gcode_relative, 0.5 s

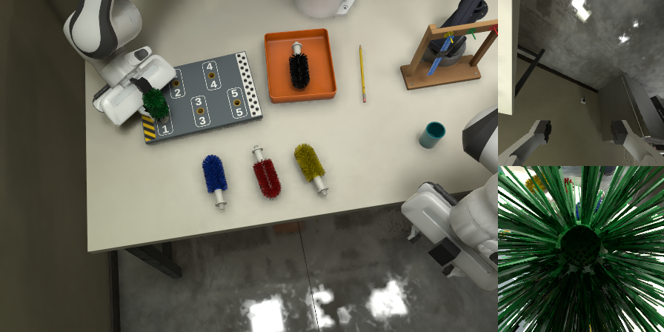R 628 -414 53, 1 85 -53, 100 -1 0, 17. L 516 263 170, 40 -9 -91, 9 99 -5, 70. Camera 826 150 1013, -23 -29 -93, -68 73 -6

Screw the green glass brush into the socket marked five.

T1 G91 G1 X7.2 Y2.2 Z1.4 A-0.4 B0.0 C35.0 S14.5
T2 G91 G1 X0.1 Y-0.2 Z0.0
